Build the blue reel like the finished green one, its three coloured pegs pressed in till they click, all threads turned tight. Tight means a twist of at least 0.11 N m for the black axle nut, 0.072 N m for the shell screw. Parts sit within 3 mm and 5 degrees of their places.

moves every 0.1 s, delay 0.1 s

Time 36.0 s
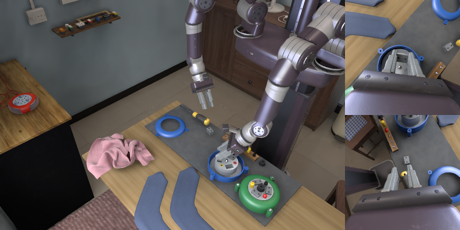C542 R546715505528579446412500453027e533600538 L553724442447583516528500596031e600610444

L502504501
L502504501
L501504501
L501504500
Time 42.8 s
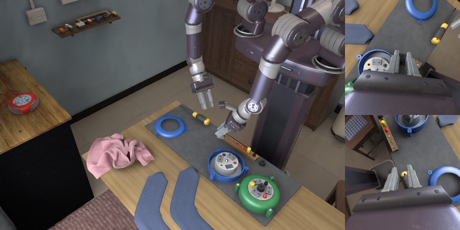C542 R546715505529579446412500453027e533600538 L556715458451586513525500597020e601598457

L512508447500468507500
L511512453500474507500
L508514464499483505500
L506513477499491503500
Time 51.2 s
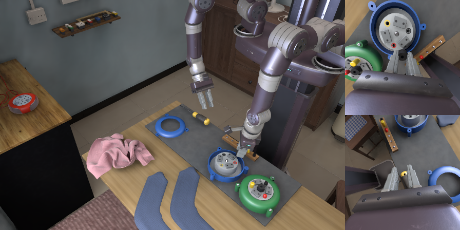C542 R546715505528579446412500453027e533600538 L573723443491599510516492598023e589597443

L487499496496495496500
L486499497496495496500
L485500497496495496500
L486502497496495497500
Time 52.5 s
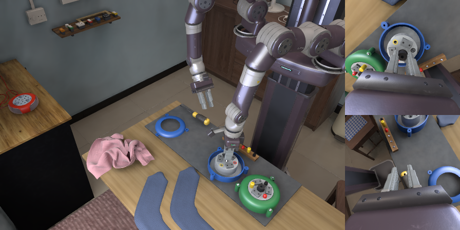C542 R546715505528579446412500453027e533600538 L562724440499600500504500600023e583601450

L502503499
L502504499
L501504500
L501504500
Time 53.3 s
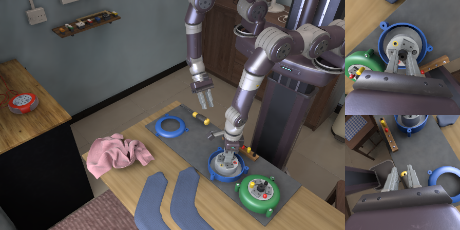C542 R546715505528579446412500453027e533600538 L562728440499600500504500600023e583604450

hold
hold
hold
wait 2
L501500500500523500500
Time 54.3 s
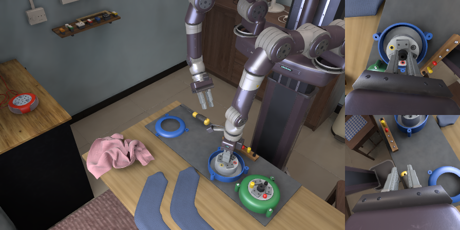C542 R546715505528579446412500453027e533600538 L562728440499600500565500576023e583605450

L501501500499555500500
L501501500499555500500
L501501500499556500500
L501501500499555500500
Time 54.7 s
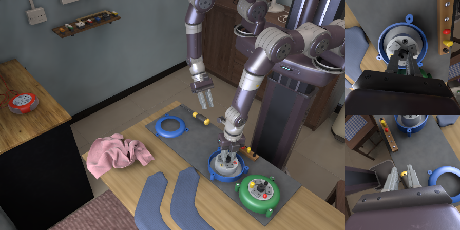C542 R546715505528579446412500453027e533600537 L562728440499600500600501501023e583605450

L501501500499555500500
L501501500499555500500
L501501500499555500500
L501501500499556499500
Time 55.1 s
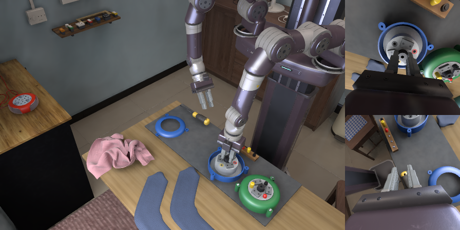C542 R546715505528579446412500453027e533600537 L562728440499600500567501426023e583605450

L501501500499556499500
L501501500499555500500
L501501500499555500500
L501501500498555500500
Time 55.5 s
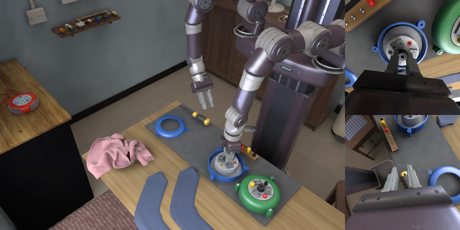C542 R546715505528579446412500453027e533600537 L562728440499600500489500401023e583605450

L501501500498555500500
L501500500499555500500
L501500500499556500500
L501500500499555500500
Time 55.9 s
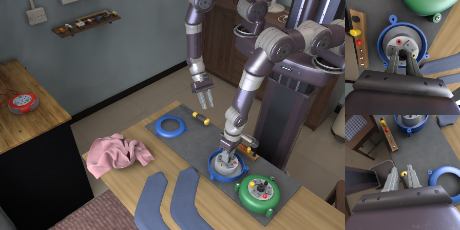C542 R546715505528579446412500453027e533600538 L562728440499600500418500442023e583605450

L501500500499555500500
L501500500499555500500
L501500500499555500500
L501500501499555500500
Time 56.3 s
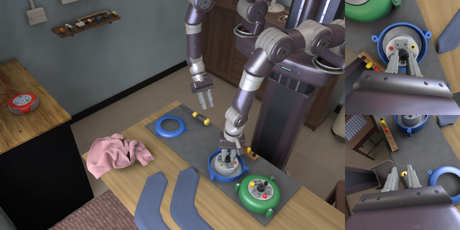C542 R546715505528579446412500453027e533600538 L562728440500600500403500523023e583605450

L501499501499551500510
L501499500499531500508
L501499500500511500500
hold
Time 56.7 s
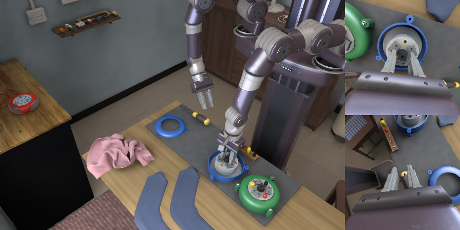C542 R546715505528579446412500453027e533600538 L562728440500600500433500574031e583605450

L501499500500495500500
L501499500500475500500
L501499500500454501500
L502499500501444501500
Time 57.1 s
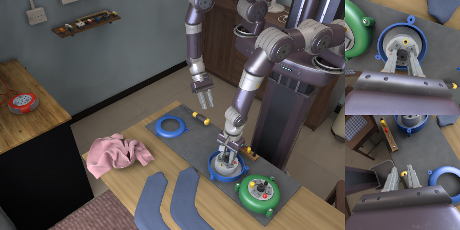C542 R546715505528579446412500453027e533600538 L562728440500600500416500554031e583605450

L502499500501443501500
L501499500501443500500
L501499501501443500500
L501499500501443500500
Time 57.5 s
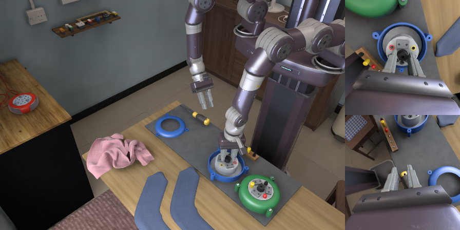C542 R546715505528579446412500453027e533600538 L562728440499600500402499481031e584605450

L501500500501443500500
L501500500500442500500
L501499500500442501500
L501499500501443501500
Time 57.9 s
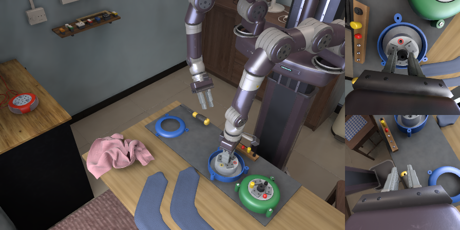C542 R546715505528579446412500453027e533600538 L562728440500600499463499407031e583605450

L501499500501443500500
L501499500501443500500
L501499501501443501500
L501499500501443501500
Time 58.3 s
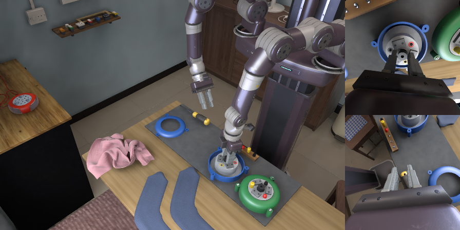C542 R546715505528579446412500453027e533600538 L562728440500600500548500412031e584605450

L501499500501443501500
L501499500501443500500
L501499500501443500500
L501500500501443501500
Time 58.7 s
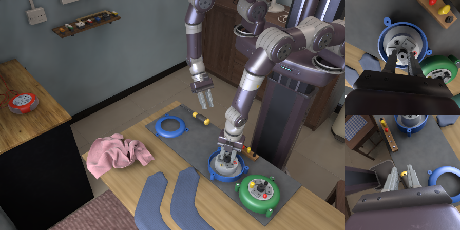C542 R546715505528579446412500453027e533600538 L562728440500600500598500481031e584605450

L502500500500442501500
L502499501500442500500
L501499501501443500500
L501499500501443501500
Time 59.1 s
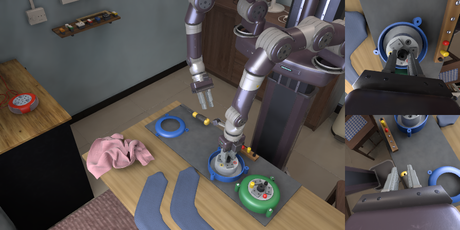C542 R546715505528579446412500453027e533600538 L562728440500600500577501564031e584605450

L501499500501443501500
L501499500501443501500
L501499500500447500488
L501499500500467500500
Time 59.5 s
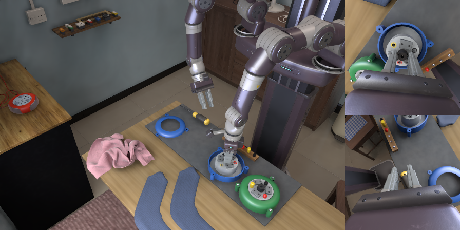C542 R546715505528579446412500453027e533600538 L562728440499600500500500600029e584605450

hold
hold
L501499500500500500494
hold
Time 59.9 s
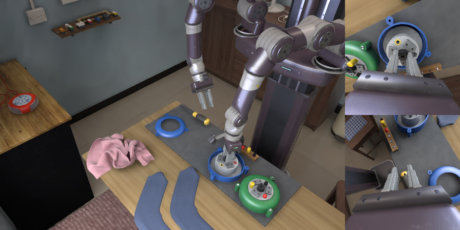C542 R546715505528579446412500453027e533600538 L562728440500600500481500598024e584605450

hold
L501500500500525500500
L501501500499549500500
L501501500499557500500
L501501500499558500500
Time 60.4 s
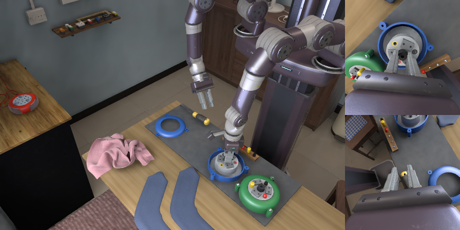C542 R546715505528579446412500453027e533600538 L562728440500600500517500598024e584605450

L501501500499557500500
L501501500499557500500
L501501500499558500500
L501501501499558500500
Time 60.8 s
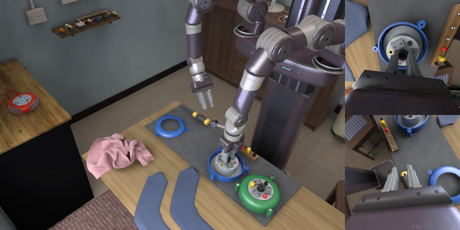C542 R546715505528579446412500453027e533600538 L562728440499600500592501539024e584605450

L501501501499558499500
L501501501499558499500
L501501501499557500500
L501501501499557500500
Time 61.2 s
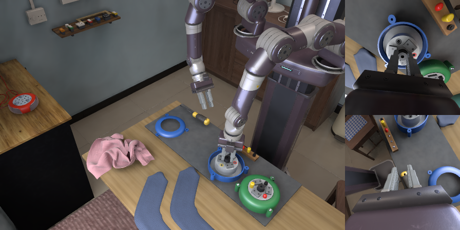C542 R546715505528579446412500453027e533600538 L562728440499600500589500454024e584605451

L501501500499558499500
L502501500499558499500
L502501500499558499500
L502501500499557499500
